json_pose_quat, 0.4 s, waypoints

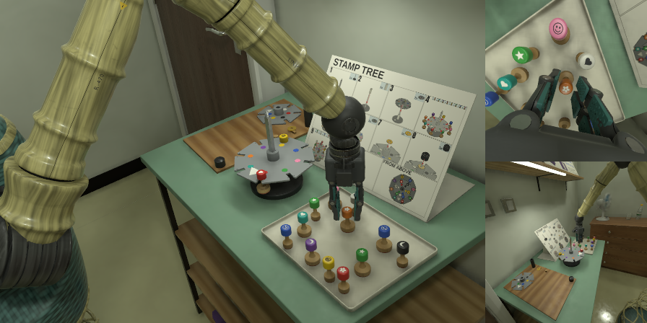R 666 -435 66, -1 0 -100, 57 -82 0, 32. Base. Camera -14 -983 779, 51 67 -54, 73 -67 -15
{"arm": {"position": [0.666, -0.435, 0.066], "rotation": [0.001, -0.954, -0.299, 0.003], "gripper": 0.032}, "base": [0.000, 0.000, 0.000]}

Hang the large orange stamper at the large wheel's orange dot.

{"arm": {"position": [0.666, -0.435, 0.070], "rotation": [0.000, -0.954, -0.299, 0.002], "gripper": 0.000}}
